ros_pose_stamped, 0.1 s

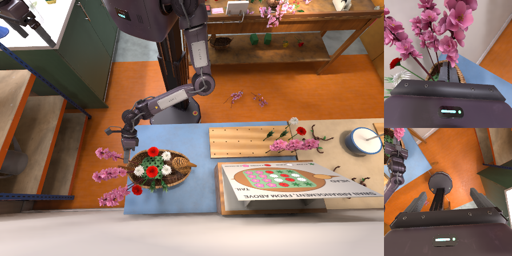R 401 -193 537, 0 0 -100, 0 -100 0, 110. L 626 124 138, 80 11 -59, -39 -66 -65, 2. Base. Camera 659 493 960, -34 -16 -92, -39 92 -2
right_pose: {position: {x: 0.4008, y: -0.1929, z: 0.5365}, orientation: {x: 1.000, y: 0.000, z: 0.001, w: 0.002}}
right_gripper: {position: 0.1100}
left_pose: {position: {x: 0.6264, y: 0.1238, z: 0.1382}, orientation: {x: -0.823, y: 0.344, z: -0.388, w: 0.230}}
left_gripper: {position: 0.0024}
base: {forward: 0.0000, left: 0.0000, turn_left: 0.000}

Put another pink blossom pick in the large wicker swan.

right_pose: {position: {x: 0.4014, y: -0.1920, z: 0.5364}, orientation: {x: 1.000, y: 0.000, z: 0.001, w: 0.003}}
left_pose: {position: {x: 0.6263, y: 0.1288, z: 0.1331}, orientation: {x: -0.823, y: 0.344, z: -0.388, w: 0.230}}
left_gripper: {position: 0.0004}
base: {forward: 0.0001, left: 0.0000, turn_left: 0.000}
